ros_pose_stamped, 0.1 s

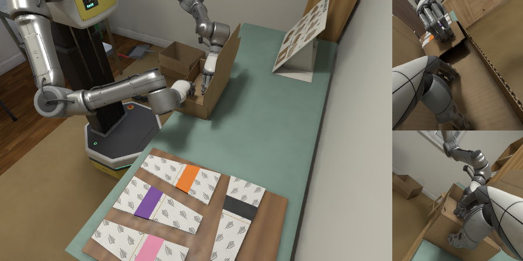R 580 -124 867, -2 40 -92, -4 91 40, 46, tips 14 21 134, 25 82 135, 6 84 135, -11 83 131. L 609 61 817, 2 -2 -100, -16 99 -2, 99, tips 9 7 133, 25 -109 135, 7 -108 135, -11 -109 132. Base. Camera 947 -753 1525, -28 58 -76, 90 44 0
right_pose: {position: {x: 0.5803, y: -0.1240, z: 0.8672}, orientation: {x: 0.022, y: -0.978, z: -0.205, w: 0.005}}
right_gripper: {position: 0.0456}
right_thumb: {thumb_x: 0.0138, thumb_y: 0.0213, thumb_z: 0.1341}
right_index: {index_x: 0.0246, index_y: 0.0821, index_z: 0.1353}
right_middle: {middle_x: 0.0062, middle_y: 0.0843, middle_z: 0.1354}
right_ring: {ring_x: -0.0111, ring_y: 0.0829, ring_z: 0.1314}
left_pose: {position: {x: 0.6095, y: 0.0615, z: 0.8166}, orientation: {x: -0.083, y: 0.996, z: -0.010, w: 0.007}}
left_gripper: {position: 0.0990}
left_thumb: {thumb_x: 0.0093, thumb_y: 0.0068, thumb_z: 0.1331}
left_index: {index_x: 0.0250, index_y: -0.1085, index_z: 0.1355}
left_middle: {middle_x: 0.0066, middle_y: -0.1083, middle_z: 0.1347}
left_ring: {ring_x: -0.0111, ring_y: -0.1090, ring_z: 0.1316}
base: {forward: 0.0000, left: 0.0000, turn_left: 0.000}

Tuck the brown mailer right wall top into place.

right_pose: {position: {x: 0.5818, y: -0.1233, z: 0.8602}, orientation: {x: 0.022, y: -0.986, z: -0.163, w: 0.004}}
right_gripper: {position: 0.0433}
right_thumb: {thumb_x: 0.0138, thumb_y: 0.0245, thumb_z: 0.1335}
right_index: {index_x: 0.0248, index_y: 0.0798, index_z: 0.1355}
right_middle: {middle_x: 0.0062, middle_y: 0.0822, middle_z: 0.1354}
right_ring: {ring_x: -0.0111, ring_y: 0.0785, ring_z: 0.1314}
left_pose: {position: {x: 0.6088, y: 0.0628, z: 0.8042}, orientation: {x: -0.086, y: 0.996, z: 0.002, w: -0.001}}
left_gripper: {position: 0.0978}
left_thumb: {thumb_x: 0.0103, thumb_y: 0.0020, thumb_z: 0.1350}
left_index: {index_x: 0.0249, index_y: -0.1077, index_z: 0.1354}
left_middle: {middle_x: 0.0037, middle_y: -0.1152, middle_z: 0.1355}
left_ring: {ring_x: -0.0111, ring_y: -0.1086, ring_z: 0.1309}
